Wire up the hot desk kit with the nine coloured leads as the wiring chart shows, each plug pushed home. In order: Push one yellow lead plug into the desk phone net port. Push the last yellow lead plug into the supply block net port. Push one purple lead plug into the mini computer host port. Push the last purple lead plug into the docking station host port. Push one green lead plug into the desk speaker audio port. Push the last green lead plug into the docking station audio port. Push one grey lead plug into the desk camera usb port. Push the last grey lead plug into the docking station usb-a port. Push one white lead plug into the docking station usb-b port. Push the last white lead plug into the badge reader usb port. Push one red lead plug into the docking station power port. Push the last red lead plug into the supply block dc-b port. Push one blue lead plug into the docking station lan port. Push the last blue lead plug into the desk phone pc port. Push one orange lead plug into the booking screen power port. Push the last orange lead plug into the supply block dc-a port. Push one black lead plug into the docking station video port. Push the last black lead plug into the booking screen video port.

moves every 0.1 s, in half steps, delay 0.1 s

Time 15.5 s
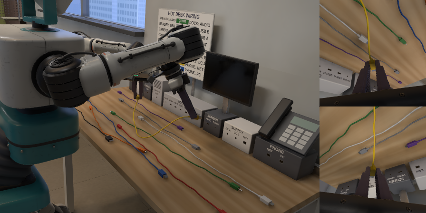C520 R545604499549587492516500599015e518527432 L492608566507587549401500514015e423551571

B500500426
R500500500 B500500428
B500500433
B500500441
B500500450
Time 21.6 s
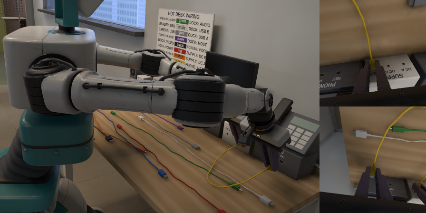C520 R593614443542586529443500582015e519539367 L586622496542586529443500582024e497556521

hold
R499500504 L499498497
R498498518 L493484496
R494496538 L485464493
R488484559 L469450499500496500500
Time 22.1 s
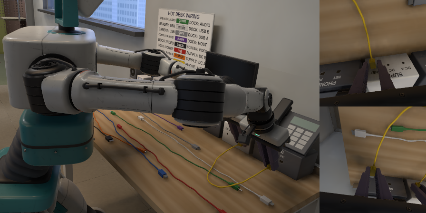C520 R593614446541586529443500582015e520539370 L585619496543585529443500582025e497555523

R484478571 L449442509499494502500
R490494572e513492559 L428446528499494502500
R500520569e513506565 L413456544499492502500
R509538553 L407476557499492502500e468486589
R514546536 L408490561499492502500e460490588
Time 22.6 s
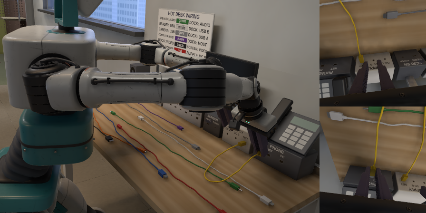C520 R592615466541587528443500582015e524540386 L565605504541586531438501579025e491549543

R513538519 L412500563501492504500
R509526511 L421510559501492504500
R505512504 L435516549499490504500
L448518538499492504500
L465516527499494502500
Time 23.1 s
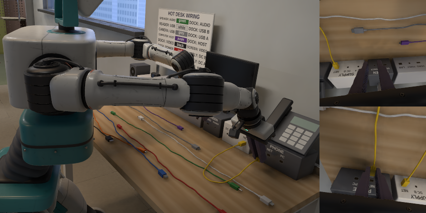C520 R594622469541586529443500582015e524544390 L545607519538586533433501574025e481550561

L476514518501494503500
hold
hold
L500500500500500500500
hold
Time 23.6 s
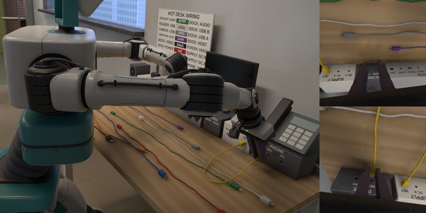C520 R594622469542586529443500582015e524544390 L542609521537586535431500573025e479551562

R501500503
R509500511
R517498520
R516498515
R512500508
R509500505 L500500500
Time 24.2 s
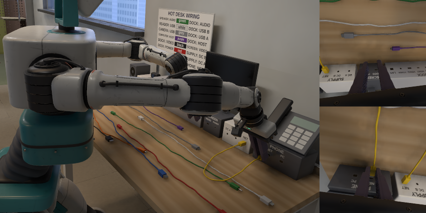C520 R597621472541586529443500582015e524545395 L542609521537586535431500573025e479551562

R508500509
R514500510
R519500512501500498500
R522500515503500497500
R524500516504500495500
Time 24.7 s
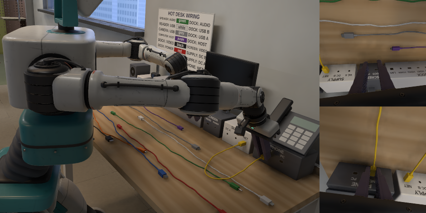C520 R600621473541587528443500582015e524547399 L542609521537586535431500573025e479551562

R521500515
hold
hold
R510500507
R503498503504500495510
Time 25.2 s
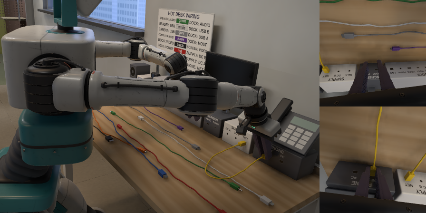C520 R600621474541587528443500582015e524547400 L542608521537586535431500573025e479551562

R503498503
R503498503
hold
hold
hold
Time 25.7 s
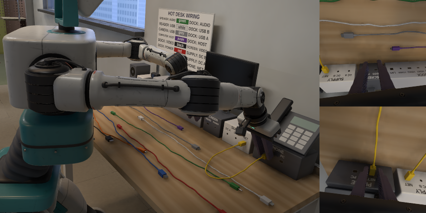C520 R601621474543586529443500582025e524547399 L542609521537586535431500573025e479551562

R499498497
R494482494500504500500
R486464490500510500500
R473450479500524500500
R458446466500538500500
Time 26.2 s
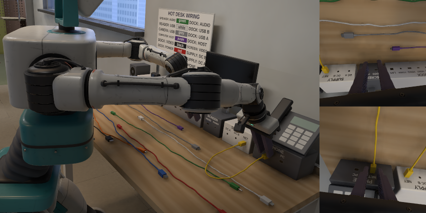C520 R598616473545585527448500585025e524541395 L542609521537586535431500573025e479551562

R447456454500548500500
R439474446499552502500
R436494443499554502500
R435508440499554502500
R435514440499554502500
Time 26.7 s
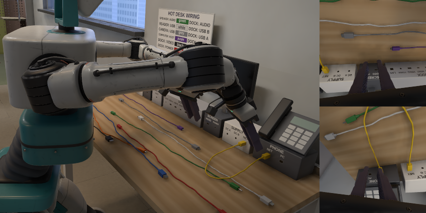C520 R581608458552585502497499600025e522529388 L542609521537586535431500573025e479551562

R437514441499554502500e496484501
R445510447499554504500e496486511
R453506456499552504500
R465502470499542502500
R477498480499530502500
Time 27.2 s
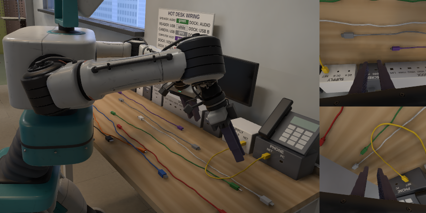C520 R568610446547586480540499592025e522526390 L542609521537586535431500573025e479552562

R486498490499516502500
hold
hold
hold
B495500500
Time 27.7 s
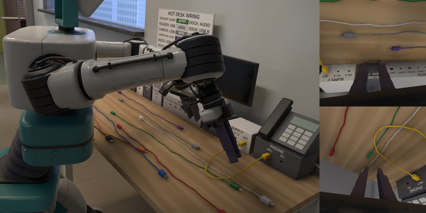C520 R565610444545586475549500587025e522526391 L542609521537586535431500573025e479552562

B483500500
B468500501
B460500501
B463500500
B475500500
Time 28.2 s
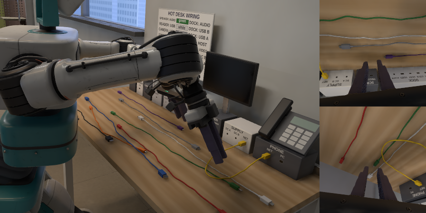C520 R550610440545586475549499587025e506526388 L526608518537586535431500573025e463552559

B491500502
B500500508
B500500518
R500500500 B496500530
R497498501 L496498501 B494500540
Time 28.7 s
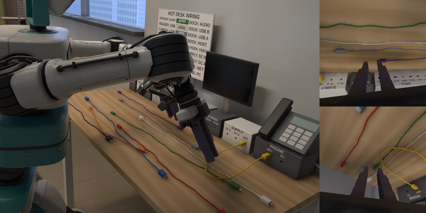C520 R547610447546586478544500590025e506526392 L520609523535586537427500569025e454552561

R499500504 B492500549
B491499557
L499500502 B490499564
B489499570
B488500574
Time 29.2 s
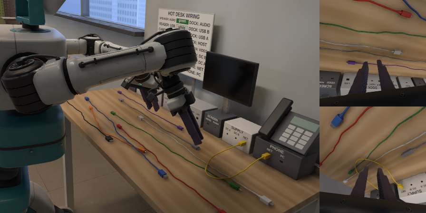C520 R537610482550586490520500598025e511527416 L491609548524586544412500548025e422552568

R499498502 B488500577
L498500499 B488499577
R500500500 B488499577
B489499575
B489499571
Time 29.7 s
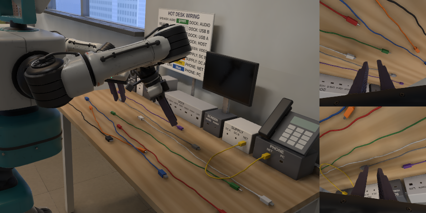C520 R517610514551586504493500600025e509527446 L455609566512586549403500523025e379552566

B490499565
B491499559
B492500551
L502500501 B494500542
R503500499 B495500532
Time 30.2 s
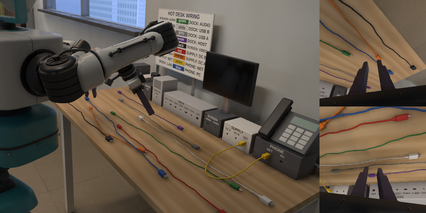C520 R495610535549586514472500596025e502527467 L424609572501586550400500502025e350552556

B497500522
L503500499 B498500511
R501500498 B503500508
L502500501 B511500519
R499502502 B520501536
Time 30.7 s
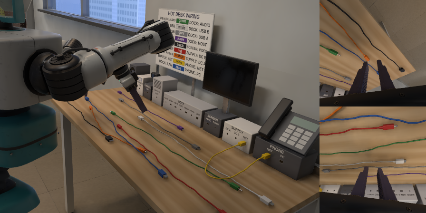C520 R490610542548586518466499594025e501526475 L416608575498586551400500495025e343552554

R498502506 L497502503 B528501551
B533502560
R499500502 B535502562
B532502558
B526501547
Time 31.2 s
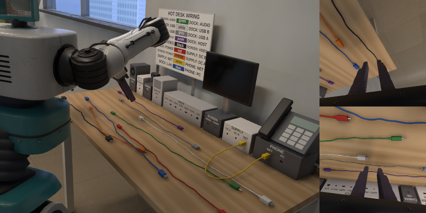C520 R471610578543586527446500584025e496527514 L392609593487586549403500474025e325552557

B517500532
B507500513
R503500497 L503498499 B503500495
L503498499 B506500479
Le504492501 B512500464
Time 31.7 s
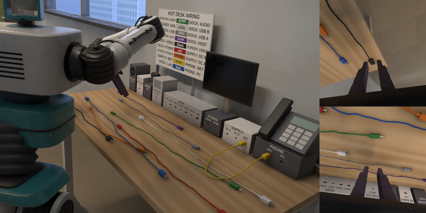C520 R468610585542586529444500583025e496527523 L389608598486586548404500471025e324552561

R504502501 L503502503 B517500451
B521499441
R503500499 L503502499 B524498435
B525498431
B525499431
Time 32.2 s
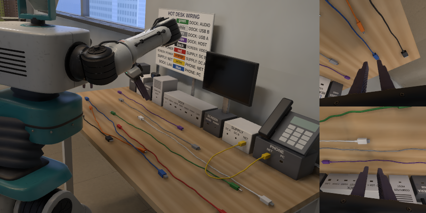C520 R503610575548586517467500594025e512526509 L430609609498586550400500496025e353551586

B523499434
B520499442
B517499452
B512499465
B507500480
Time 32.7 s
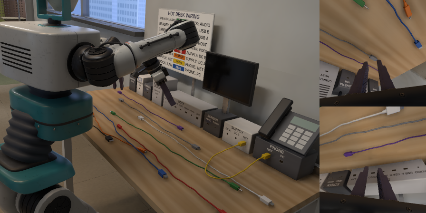C520 R526610563550586508484499599025e524526495 L460609609507586550401500514025e384551602

R497498501 L498498499
L496498501
R497500501
hold
hold
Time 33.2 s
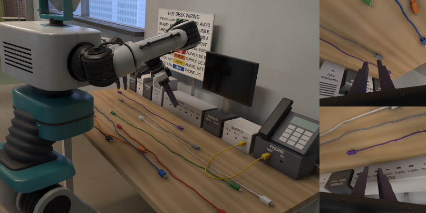C520 R526610563550586508485500599025e524526494 L460609609508586550401500515025e385551603

hold
R504504489500512500500 L496502520500492500500
R508506475500526500500 L492506539500484500500
R509508471500536500500 L489508562500478500500
R508506469500544500500 L486506577500474500500
R508504469499548502500 L484504585500474500500
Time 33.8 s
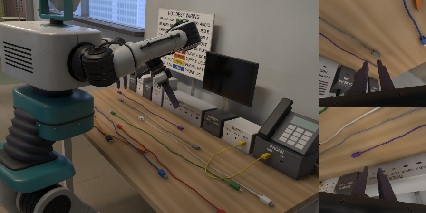C520 R527612557551586495511499599025e523528496 L458610622499587550400500499025e384552603

R509504471499548502500 L482504585500474500500
R509506471500548500500 L484504585500472500500
R508506469500548500500 L487506584501472498500e516498496
R509508469500548500500 L485510583503472499500e526494496
R509510471500548500500 L485514581502472501500
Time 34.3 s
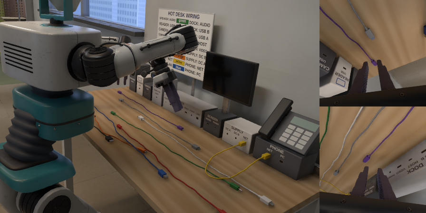C520 R530613548542587473555499584025e522532498 L453612645486587548404500472025e388551602

R508514475500546500500 L489520570502474501500
R507518479500544500500 L492526554503474499500
R503522482500536500500 L494526534501480498500
R504520489500526500500 L498520518501486498500
R502512494500512500500 L500512508
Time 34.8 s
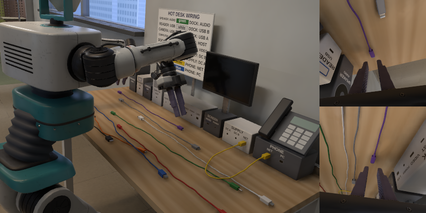C520 R531618543529587460581500558025e522537499 L451618658476587543412500452025e398554599

L501504503502498501500
hold
R502500501500500500500
hold
hold
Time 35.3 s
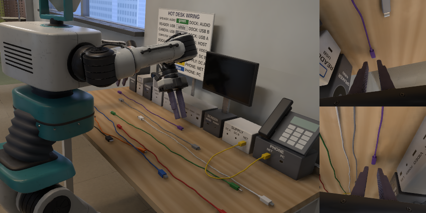C520 R531619543529587459582500557025e522538499 L451619659476587543413500451025e399555598

R500518500500502500500 L498516499500488500500
R502536501 L496534499500478500500
R502542501500502500500 L498542499500484500500
R500536500 L498538499
R500528500 L498528499
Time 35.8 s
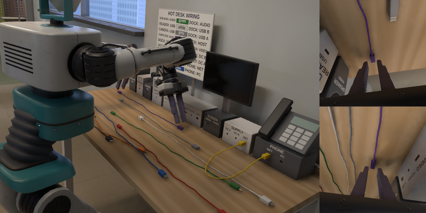C520 R532627543528587458583500556025e522542501 L450627659471587541418500442025e404559595

R500520500 L500520500
R500510500 L502512501
R500506500 L500506500
hold
hold
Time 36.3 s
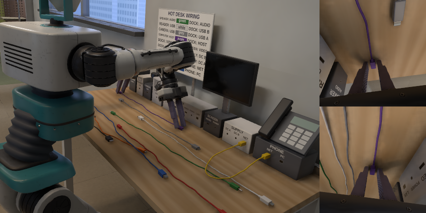C520 R532630543528587459583500556025e522544501 L450630659471587541418500442025e405560595

hold
R500500500500500500475 L500500500500500500475
hold
hold
hold
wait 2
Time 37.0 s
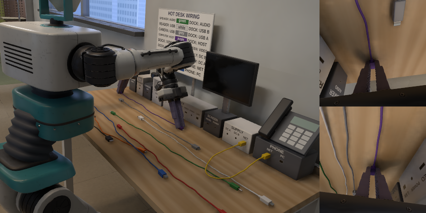C520 R532630543528587459583500556013e522544501 L450630659471587541418500442013e405560595

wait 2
R499480504500496500500 L503482499500502500500
R498460508500490500500 L508460494500508500500
R496444511500476500500 L517438486500524500500
R495438515500460500500 L525428474500540500500e452462527
R493436521498450499500 L538424459500550500500e453458523
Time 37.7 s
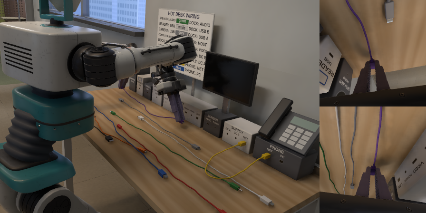C520 R531619545535587465571499570013e522536499 L454618655479586546409501458013e397554599

R488438524498448499500 L549426442497554501500e466462515
R487442529500446500500e497452489 L560440428497554501500e479470508
R482448536499446502500 L567454420500554500500
R477462547499446502500 L572474416500556500500
R475480555500446500500 L576494417497556501500
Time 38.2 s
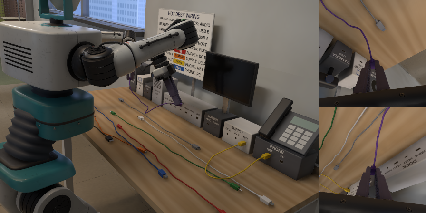C520 R526604555548587486527500596013e521525497 L470603636505586550400500509013e392548601

R480504557501444498500 L577516419497554501500e516504495
R487528555500444500500 L577532426498554499500
R496546547500446500500 L573546441501556498500
R505552539502446501500 L566554457501556498500
R509554532501444503500 L551554476498556499500
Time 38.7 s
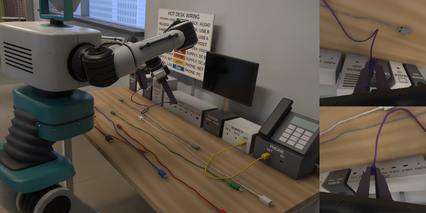C520 R524612568549586512474501597013e523529497 L490612618529587541419500558013e396552600

R513552527502446501500 L537550488498552499500
R512542516500458500500 L523538499501542498500
R507526511500472500500 L514524502501528498500e493508502
R505512504500486500500 L506510502500514500500
L502502501
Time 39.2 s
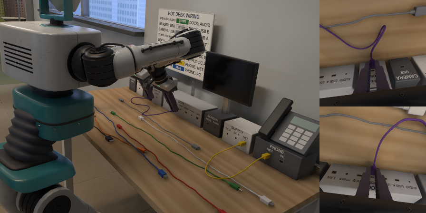C520 R527621573541587528443500582013e528533491 L497621616541587528443500582013e394557600

hold
hold
R504498508 L506502500
R509498513 L512504502
R509500511 L513502504
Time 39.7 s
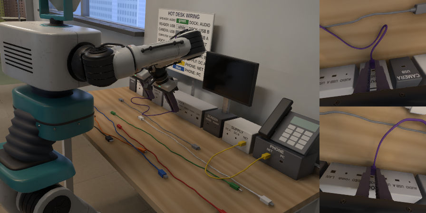C520 R528621574541587528443500582013e527534492 L498622616541587528443500582013e396557599

R508500507 L509500505
R509500505 L509500505
R509500505 L509500505
R510500507 L510502507
R514500509503500499500 L512502510501500498500
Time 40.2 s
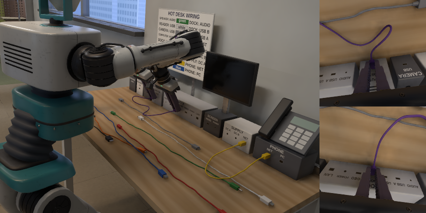C520 R529621575541587528443500582013e527534492 L500621617540587528443500582013e398557598

R519500514504500495500 L519502514501500496500
R526500517 L522502517504500495500
R524500516504500495500 L521502515
hold
hold
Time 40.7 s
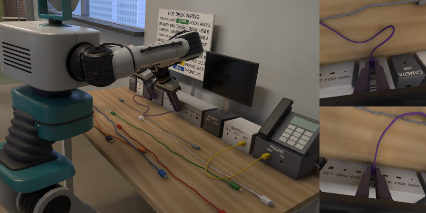C520 R530621576542587528443501582013e527535493 L501621618540587529443499582013e399557598

R510498507 L510500507
R503498503505500497510 L503500503502500494510
R503498503 L504500501
R503498503 L504500501
hold
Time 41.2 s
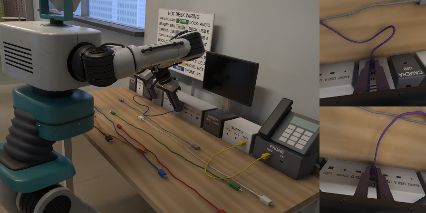C520 R531621576542586529443500582023e527534492 L501621618541586529443500582013e398558598

hold
hold
R498496499 L498496499
R494482494500502500500 L493482496500498500500
R490466484500506500500 L485466489500492500500
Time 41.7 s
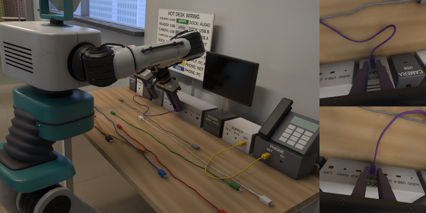C520 R530620576543586530443500583023e527533492 L501620618542586529442500582023e397557599

R496458459500514500500e504466480 L470454474500476500500
R504460434500522500500 L456450461500462500500e496466505
R513466412500528500500 L446458452499454502500
R519474397498530499500 L439470446499450502500
R526480389497530501500 L439482441499448502500
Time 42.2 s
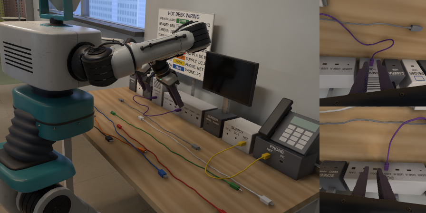C520 R532609554549585519464500593023e531525481 L486608605528586543415500553023e396551600

R529484387497532501500 L437490439499448502500
R531492386497532501500 L435498438499448502500e526502489
R531496386498532499500 L433506438497448501500e529498488
R532498389498532499500 L436514436497448501500e531492487
R532500389497532501500 L436518436499448502500e534484485
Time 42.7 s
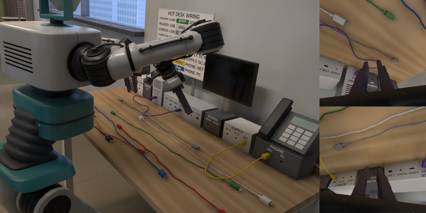C520 R540607523551586504492500600023e537524459 L469609589505586551400501507023e403550597

R535502387497532501500e508512413 L437522439499448502500e537478482
R535504387498532499500 L441528442499448502500e534482483
R534504389500532500500e499536401 L448532451497448501500e533482481
R534506389499532502500e492550397 L460534460497450501500e530482484
R536508390497530501500e485548401 L475528473497460501500e522482484
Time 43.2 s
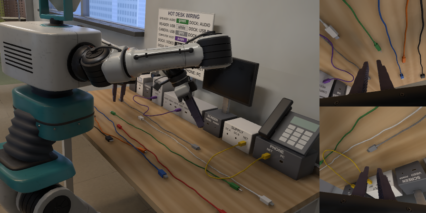C520 R549608492549587490522499598023e536533431 L455617575481586547408501461023e411545592

R536510390498530499500e475544406 L484520485497472501500e516484488
R534512391498532499500e468552408 L492510493e508494496
R534514391498532499500 L499504497500496500500e500498500
R536516390498530499500
R535516394500530500500
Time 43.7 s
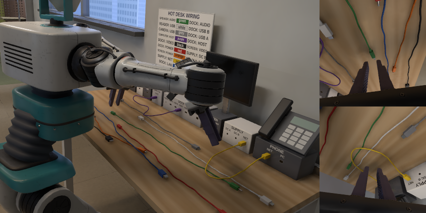C520 R558611465544587477546500589023e526548406 L454619574476586544412500452023e413543591

R533518401498530499500e456528445
R530520411498530499500e462516459
R525520426498532499500e475512473
R520518443501530498500 L500500500
R514516462501522498500
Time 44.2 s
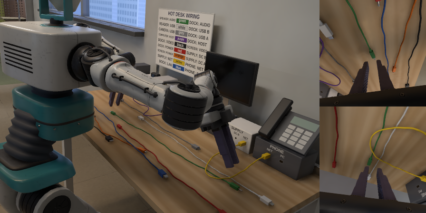C520 R565617442536587465570500571023e516553395 L454619574476586544412500452023e413542591

R508514475498516499500
R504506489
R501502498500502500500
hold
hold
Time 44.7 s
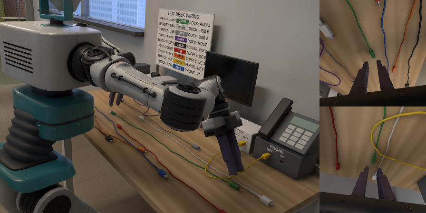C520 R566618439533587463575500566023e516553395 L454619574476586544412500452023e413543591

R500518500500504500500 L497510501500490500500e506492495
R500536500500506500500 L495518503500480500500e508492494
R500542500500504500500 L497520503500476500500e508498494
R500538500 L497522501498478499500
R500530500 L497528501498486499500
